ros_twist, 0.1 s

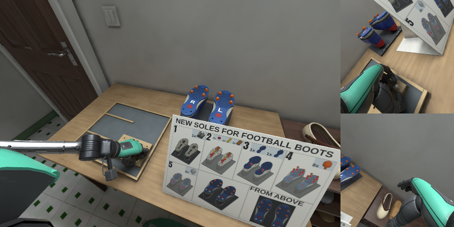R 481 -335 551, 0 0 -100, 100 0 0, 96, tips 15 -12 123, 21 106 124, 4 106 125, -13 107 122, -28 104 102. L 313 263 22, -1 0 -100, -84 55 1, 15, tips 17 -26 107, 17 -67 108, 6 -44 74, -10 -40 66, -22 -39 60. Base. Head 20 39. Camera 128 30 554, 66 27 -71, 34 -94 -4

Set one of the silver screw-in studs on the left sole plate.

right_twist: {linear: {x: 0.000, y: 0.000, z: 0.000}, angular: {x: 0.00, y: 0.00, z: 0.00}}
right_gripper: {position: 0.096}
right_thumb: {thumb_x: 0.000, thumb_y: 0.000, thumb_z: 0.000}
right_index: {index_x: 0.000, index_y: 0.000, index_z: 0.000}
right_middle: {middle_x: 0.000, middle_y: 0.000, middle_z: 0.000}
right_ring: {ring_x: 0.000, ring_y: 0.000, ring_z: 0.000}
right_little: {little_x: 0.000, little_y: 0.000, little_z: 0.000}
left_twist: {linear: {x: 0.000, y: 0.000, z: 0.000}, angular: {x: 0.00, y: 0.00, z: 0.00}}
left_gripper: {position: 0.014}
left_thumb: {thumb_x: 0.000, thumb_y: -0.015, thumb_z: -0.005}
left_index: {index_x: 0.000, index_y: 0.015, index_z: 0.000}
left_middle: {middle_x: 0.000, middle_y: 0.000, middle_z: 0.000}
left_ring: {ring_x: 0.000, ring_y: 0.000, ring_z: 0.000}
left_little: {little_x: 0.000, little_y: 0.000, little_z: 0.000}
cmd_vel: {linear: {x: 0.000, y: 0.000}, angular: {z: 0.00}}
head: {pan: 0.00, tilt: 0.00}
